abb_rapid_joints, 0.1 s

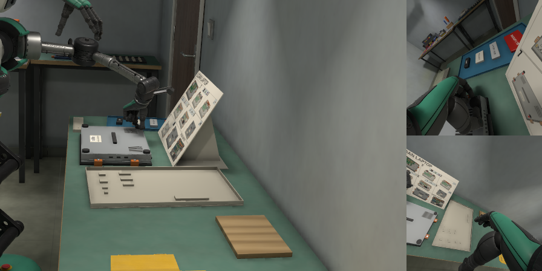R joints 7 136 40 108 121 -73 43, 438 -196 443, 0 0 -100, 100 0 0, 96, tips 15 -12 123, 21 106 124, 4 106 125, -13 107 122, -28 104 102. L joints 96 31 -101 67 79 -111 158, 550 281 38, 0 0 -100, 56 -83 0, 12, tips 17 -26 106, 18 -63 108, 7 -44 74, -10 -40 66, -21 -39 59. Torso joints 215. Base. Camera 895 -1899 658, -4 96 -27, 99 6 8
T_ROB_R: MoveAbsJ [7.4,136.2,40.2,107.7,121.2,-72.9,43.1], vmax, fine, tool0;
T_ROB_R: g_MoveTo 96.0;
T_ROB_R: Set_thumb [15.0,-12.0,123.1];
T_ROB_R: Set_index [21.1,105.6,124.2];
T_ROB_R: Set_middle [3.9,106.3,125.3];
T_ROB_R: Set_ring [-12.5,106.7,121.6];
T_ROB_R: Set_little [-28.2,104.4,102.2];
T_ROB_L: MoveAbsJ [95.5,31.4,-101.5,67.0,79.4,-111.3,158.5], vmax, fine, tool0;
T_ROB_L: g_MoveTo 12.5;
T_ROB_L: Set_thumb [17.3,-26.0,106.2];
T_ROB_L: Set_index [18.0,-63.2,107.9];
T_ROB_L: Set_middle [6.7,-43.8,73.6];
T_ROB_L: Set_ring [-9.5,-40.0,65.6];
T_ROB_L: Set_little [-21.1,-39.5,59.2];
Set_torso [214.9];
Set_base [0.0,0.0,0.0];

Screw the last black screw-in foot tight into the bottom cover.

T_ROB_L: MoveAbsJ [96.7,34.1,-102.9,74.1,74.8,-108.7,151.6], vmax, fine, tool0;
T_ROB_L: g_MoveTo 0.0;
T_ROB_L: Set_thumb [19.3,-44.0,99.2];
T_ROB_L: Set_index [21.0,-49.2,98.9];
T_ROB_L: Set_middle [6.7,-43.8,70.6];
T_ROB_L: Set_ring [-9.5,-40.0,62.7];
T_ROB_L: Set_little [-21.1,-39.5,56.2];
Set_base [0.0,0.1,0.0];
